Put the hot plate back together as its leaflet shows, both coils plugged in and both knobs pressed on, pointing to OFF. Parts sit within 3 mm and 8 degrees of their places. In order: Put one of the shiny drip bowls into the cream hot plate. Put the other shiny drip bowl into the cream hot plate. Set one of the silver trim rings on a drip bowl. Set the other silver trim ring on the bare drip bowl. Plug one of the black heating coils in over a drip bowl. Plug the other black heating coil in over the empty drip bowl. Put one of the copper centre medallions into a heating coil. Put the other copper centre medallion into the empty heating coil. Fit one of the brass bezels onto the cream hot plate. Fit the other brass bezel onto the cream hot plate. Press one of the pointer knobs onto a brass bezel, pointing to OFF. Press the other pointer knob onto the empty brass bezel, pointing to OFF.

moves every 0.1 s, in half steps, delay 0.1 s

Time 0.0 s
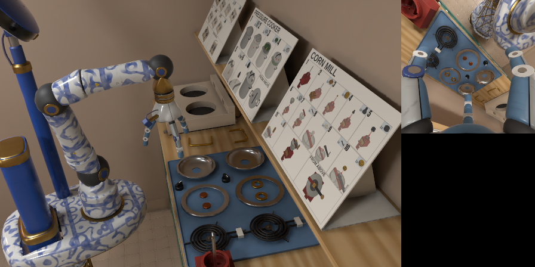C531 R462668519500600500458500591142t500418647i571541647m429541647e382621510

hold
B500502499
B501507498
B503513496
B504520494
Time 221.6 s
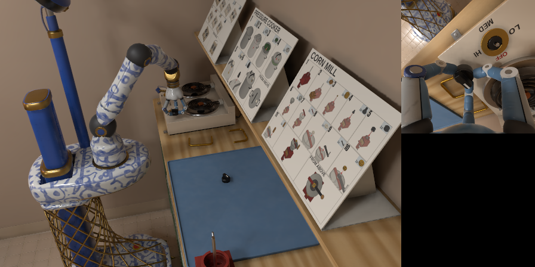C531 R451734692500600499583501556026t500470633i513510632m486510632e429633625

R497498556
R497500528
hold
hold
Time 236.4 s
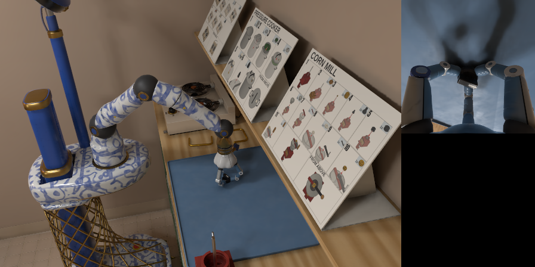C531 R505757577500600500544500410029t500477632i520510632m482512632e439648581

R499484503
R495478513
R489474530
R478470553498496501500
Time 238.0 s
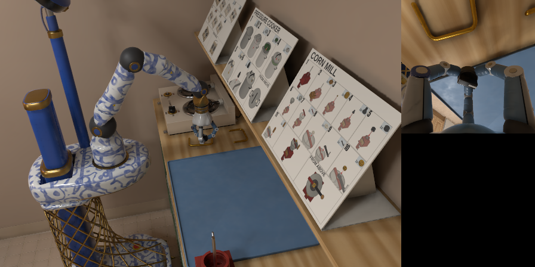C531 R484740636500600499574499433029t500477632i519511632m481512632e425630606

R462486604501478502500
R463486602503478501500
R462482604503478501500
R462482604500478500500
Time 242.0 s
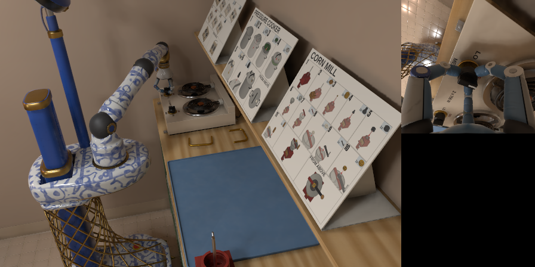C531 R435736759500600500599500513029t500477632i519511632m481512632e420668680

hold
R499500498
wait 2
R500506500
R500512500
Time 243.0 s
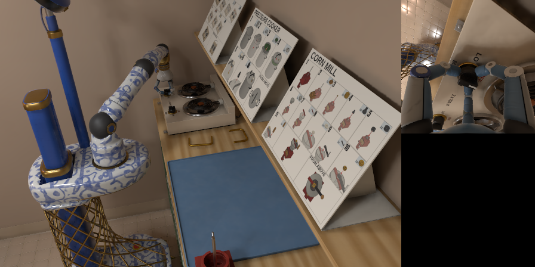C531 R435738759500600500599500513029t500477632i519511632m481512632e421669680

R500532500498500501500i467480462m533480462
R500536500
R500536500
hold
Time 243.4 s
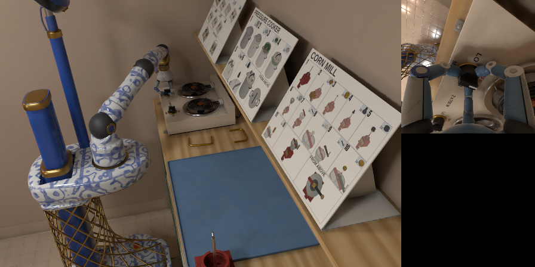C531 R435739759500600501599500512029t500477631i519512631m481512631e421669680

Rt500526480i466480463m533480464
hold
R501532502
R501524502
R500514500
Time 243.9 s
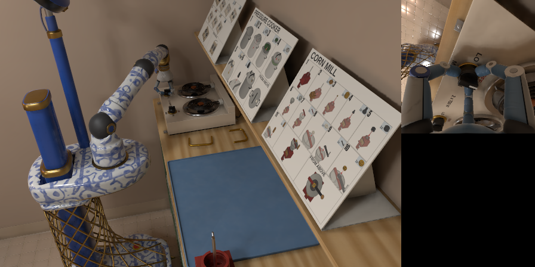C531 R435739759500600501599499512029t500477631i520511631m481512631e421669680

R500502500
R498494501
R498494501
R498494501
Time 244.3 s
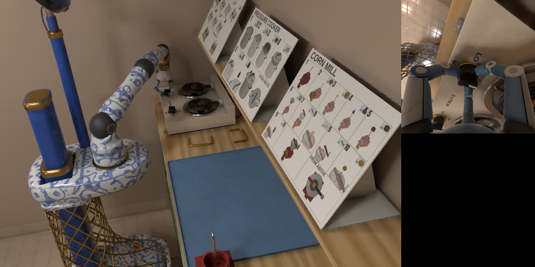C531 R435739759500600500599500512029t500477632i520511632m481512632e420669680

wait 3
R498496501t500521485i471484474m528483474
R498498501t500508495i488493493m512493493
Rt500499500i500500501m500500501
Rt500499500i501501500m499501500
Rt500498500i502501500m499501500
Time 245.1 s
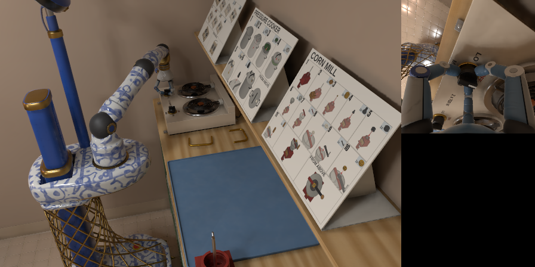C531 R435738759500600500599500512030t500476632i520511633m480512633e420669680

R500500500t500498499i502501499m499501499
Rt500494500i505503500m496502500
Rt500493500i506504500m492504499
Rt500495501m493503500
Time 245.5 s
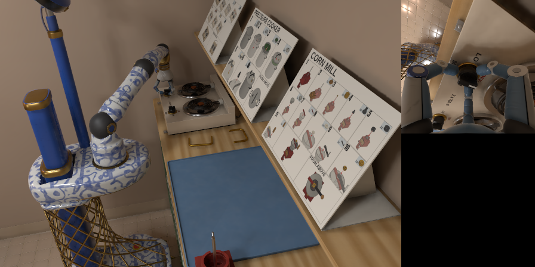C531 R435738759500600500599500513039t500471632i523513632m477514633e420669680

Ri503502500m497501500
hold
hold
R500492500
R500482500
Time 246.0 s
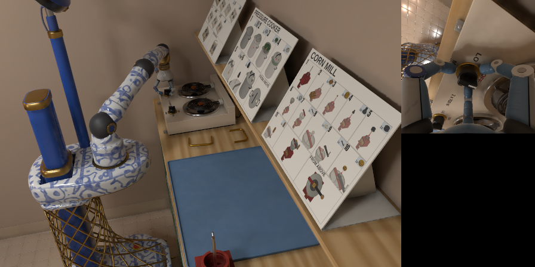C531 R435738759500600500599500513047t500468633i527516632m473516632e420669680

R500470500t500501500
R499462498t500499502i503502503m497501503
R496454498t500495507i508505510m492504510
R491450497t500488513i512507513m488507513e495488496
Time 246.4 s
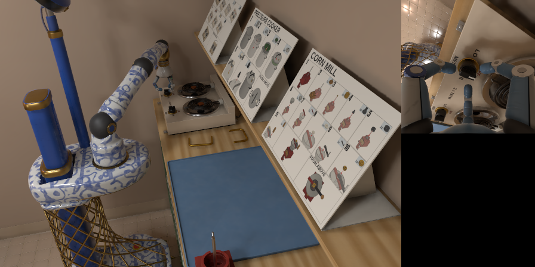C531 R435732759500600500599500513050t500467634i529517634m471517634e419667680

R478440496t500486511i511507510m489507510
R466434492i507504505
R456434492
R456442492
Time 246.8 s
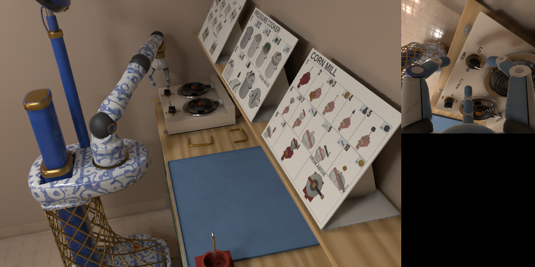C531 R430719758500600500599500512080t500453647i542524646m458524646e417663679

R464458493t500499500
R475470495t500499500
R488486496
R497494499
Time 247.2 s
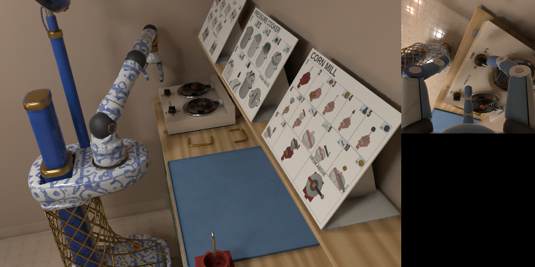C531 R423711757500600500599500512081t500452647i542525647m458525647e413657677

hold
hold
hold
hold
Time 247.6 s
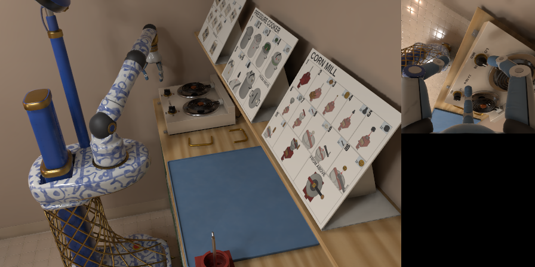C531 R423711757500600500599500512081t500451647i542525647m458525647e413657677

hold
hold
hold
hold
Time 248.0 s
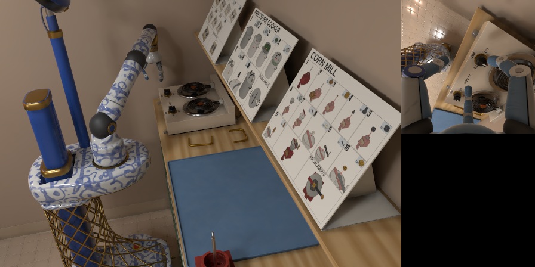C531 R423711757500600500599500512081t500451647i542525647m458525647e413657677

hold
hold
hold
hold
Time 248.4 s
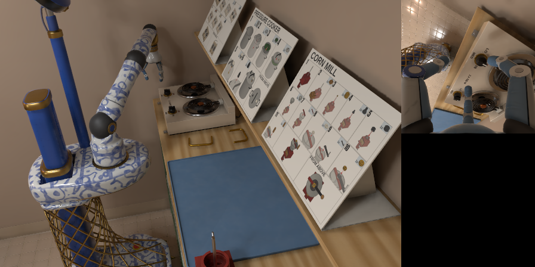C531 R423711757500600500599500512081t500451647i542525647m458525647e413657677

done
